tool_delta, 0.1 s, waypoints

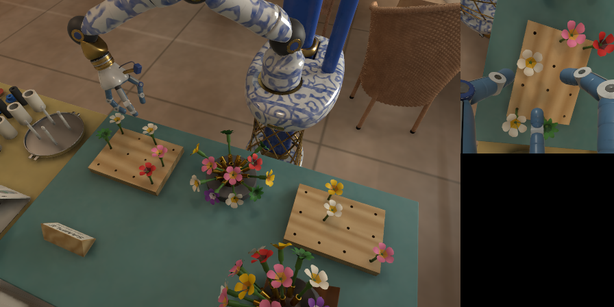R -322 661 671, 31 93 -21, -58 1 -82, 61, tips 0 -39 146, 34 19 146, -33 19 146. Base. Camera 867, -1 81 59, 100 1 0

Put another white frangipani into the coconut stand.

R440515484499474491500t500500500i500500500m500500500 B500500500
